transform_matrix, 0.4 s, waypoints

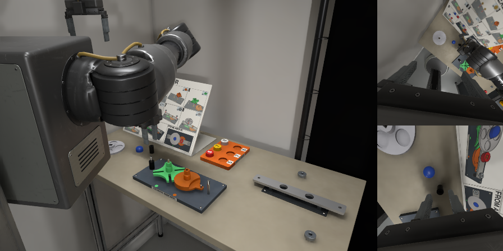R 584 -116 65, 0 0 -100, 89 -46 0, 40. L 539 51 470, 0 0 -100, 0 -100 0, 110. Base. Camera -363 -446 586, 89 16 -42, 17 -99 -2
right matrix: 0.462 0.887 -0.001 0.584 0.887 -0.462 -0.002 -0.116 -0.002 0.000 -1.000 0.065; gripper: 0.040
left matrix: 1.000 0.000 0.000 0.539 0.000 -1.000 0.000 0.051 0.000 0.000 -1.000 0.470; gripper: 0.110
base: 0.000 0.000 0.000

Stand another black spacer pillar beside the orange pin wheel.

right matrix: 0.462 0.887 0.000 0.584 0.887 -0.462 -0.002 -0.116 -0.002 0.000 -1.000 0.025
left matrix: 1.000 0.000 0.000 0.539 0.000 -1.000 0.000 0.050 0.000 0.000 -1.000 0.470
